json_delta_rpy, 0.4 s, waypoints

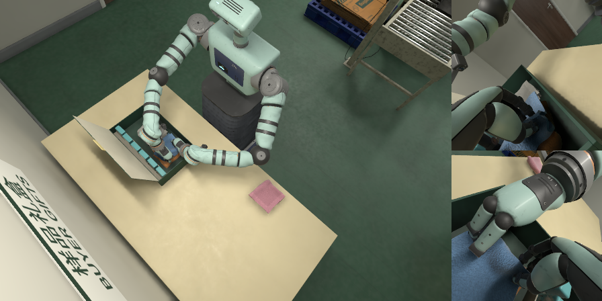R 565 37 64, 0 -26 -97, 0 97 -26, 5, tips 16 30 105, 24 47 104, 4 48 105. L 487 37 65, 0 -26 -97, 0 97 -26, 3, tips 14 -33 103, 20 -49 105, 3 -50 105. Base. Camera 779 524 1257, -34 -23 -91, -69 72 7

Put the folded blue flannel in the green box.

{"right": {"position": {"x": 0.2, "y": 5.8, "z": -8.7}, "rotation": {"roll": 0.3, "pitch": 0.2, "yaw": 0.2}, "grip": 0.01, "thumb": {"thumb_x": 0.1, "thumb_y": 27.8, "thumb_z": -13.3}, "index": {"index_x": -7.3, "index_y": -14.3, "index_z": -6.9}, "middle": {"middle_x": 0.5, "middle_y": -8.2, "middle_z": -3.6}}, "left": {"position": {"x": -0.3, "y": 5.1, "z": -8.8}, "rotation": {"roll": 0.4, "pitch": -0.5, "yaw": -0.1}, "grip": 0.00, "thumb": {"thumb_x": 2.4, "thumb_y": -24.2, "thumb_z": -12.0}, "index": {"index_x": -3.5, "index_y": 17.7, "index_z": -8.5}, "middle": {"middle_x": 0.5, "middle_y": 9.8, "middle_z": -4.8}}, "base": {"forward": 0.4, "left": -0.4, "turn_left": 0.0}}
